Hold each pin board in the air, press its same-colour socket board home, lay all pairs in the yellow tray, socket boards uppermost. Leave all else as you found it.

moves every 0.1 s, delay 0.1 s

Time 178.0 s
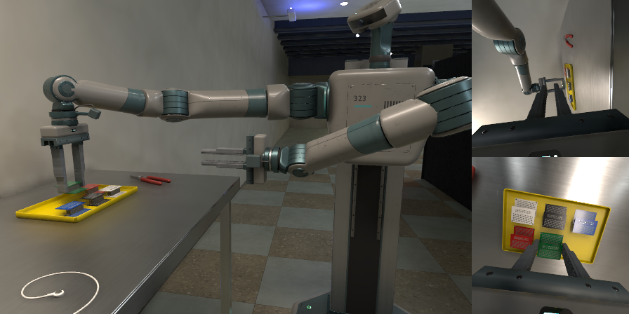C510 R388562469501600500480501402059e450505525 L477540475403500525500600500019e606505413

hold
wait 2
R502498500
hold
R503497500
hold
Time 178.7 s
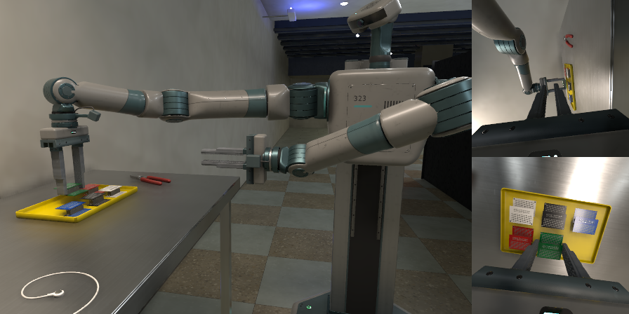C510 R388563469501600500479500402059e450505525 L477540475403500525500600500019e606505413

R502498500
hold
hold
hold
hold
R502502501
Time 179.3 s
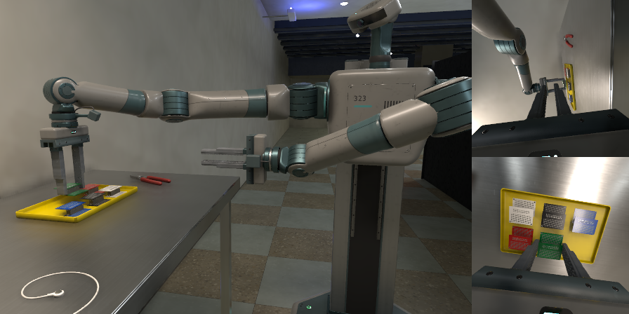C510 R388563468501600500479500402059e450505525 L477540475403500525500600500019e606505413

R502507501
R501513501
R501515501
R501512501
R502507501
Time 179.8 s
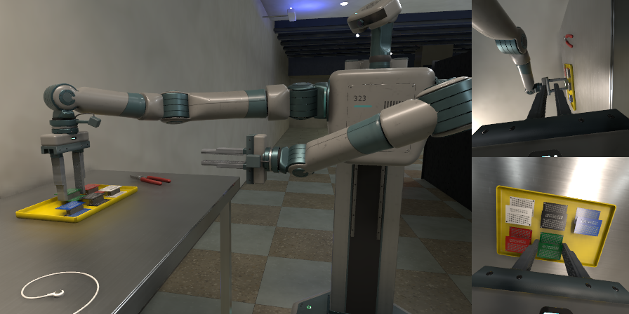C510 R388568468501600500479500402059e450507526 L477540475403500525500600500019e606505413

hold
R502499500500501501510
R502499500500501500508
hold
R501498501500500500500
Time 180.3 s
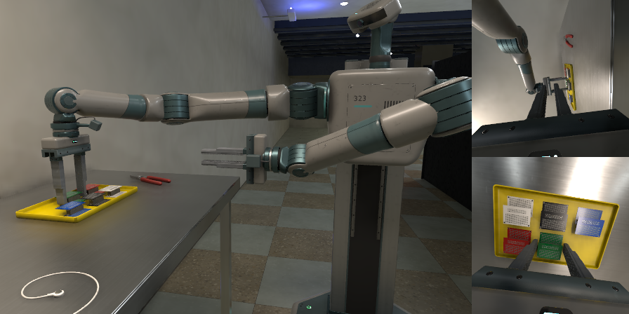C510 R388569468501600500478500402067e450507526 L477540475403500525500600500019e606505413

R501498501
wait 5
R501499502
hold
hold
R502498501
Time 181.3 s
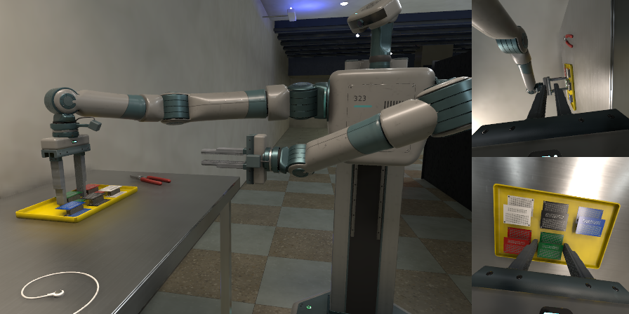C510 R387570469501600500478500402067e450507526 L477540475403500525500600500019e606505413

hold
R502497500
R502494500
R502489500
R502479501
R504469502500500500509
R508460503
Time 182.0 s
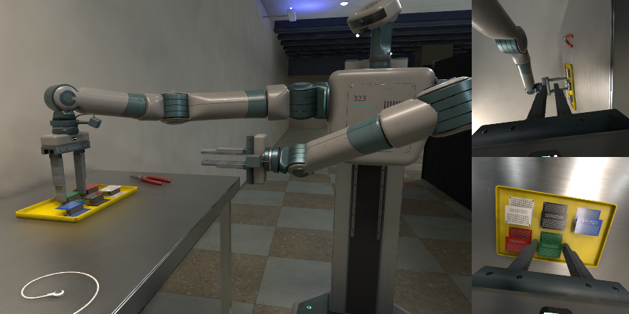C510 R388566469501600500478500402067e450507526 L477540475403500525500600500019e606505413

R512455505500500500512e499484504 Le498502501
R515453506
R517455507500500500504
R515464506
R512475505
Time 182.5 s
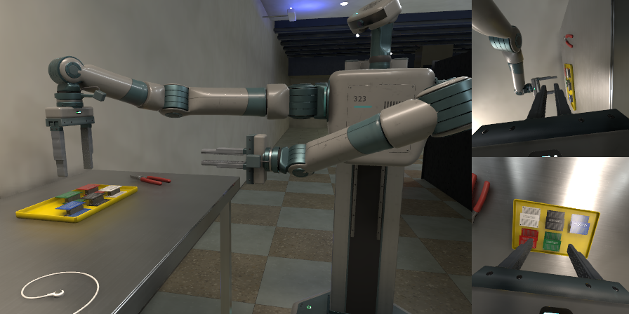C510 R392548470501600500478500402091e450500530 L477540475403500525500600500019e606505413

R507486503
hold
hold
hold
hold
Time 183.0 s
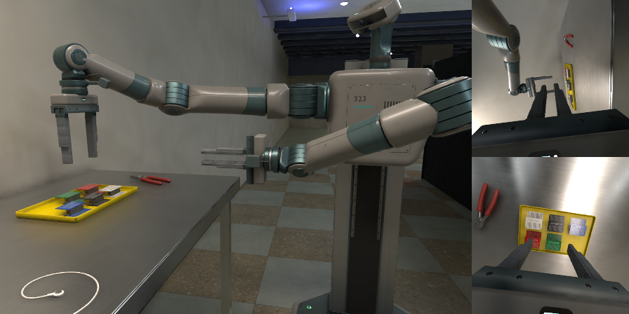C510 R395542471501600500478500402091e450499531 L477540475403500525500600500019e606505413

hold
hold
hold
hold
hold
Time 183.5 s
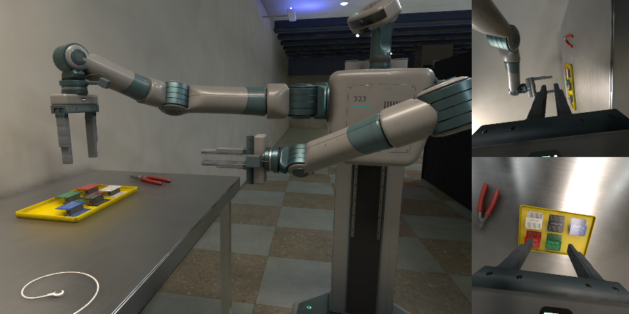C510 R395542471501600500478500402091e450499531 L477540475403500525500600500019e606505413

hold
hold
hold
hold
hold
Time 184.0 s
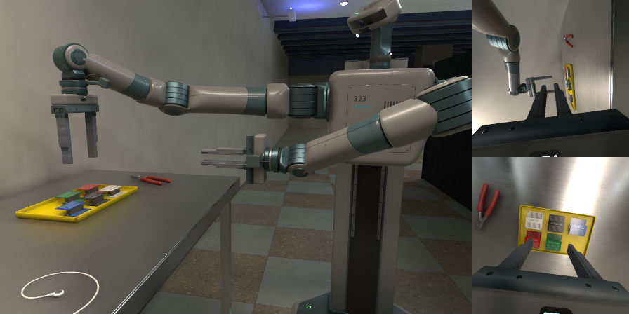C510 R395542471501600500478500402091e450499531 L477540475403500525500600500019e606505413

done
